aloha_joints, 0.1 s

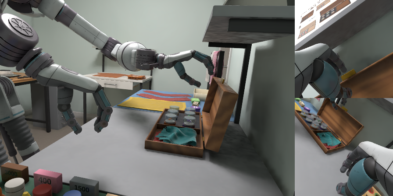R joints 81 88 -107 130 11 -30 70, 480 -349 905, 16 6 -98, 94 30 17, 30, tips 22 33 153, 30 83 154, 5 83 154. L joints 66 30 -77 97 -30 -53 91, 835 -28 1014, 75 -14 -64, -63 12 -77, 45, tips 21 -26 153, 30 -91 154, 6 -91 154. Torso joints 541. Camera 648 -844 1096, -3 98 -22, 100 5 6
[1.159, 0.524, -1.336, 1.697, -0.518, -0.930, 1.583, 0.38, 0.021, -0.026, 0.153, 0.030, -0.091, 0.154, 0.006, -0.091, 0.154, 1.415, 1.534, -1.865, 2.276, 0.192, -0.519, 1.227, 0.25, 0.022, 0.033, 0.153, 0.030, 0.083, 0.154, 0.005, 0.083, 0.154, 0.541]

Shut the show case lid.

[1.166, 0.507, -1.331, 1.664, -0.515, -0.914, 1.582, 0.38, 0.022, -0.025, 0.153, 0.030, -0.091, 0.154, 0.006, -0.091, 0.154, 1.415, 1.534, -1.865, 2.276, 0.192, -0.519, 1.227, 0.26, 0.021, 0.032, 0.154, 0.030, 0.084, 0.154, 0.006, 0.083, 0.154, 0.541]
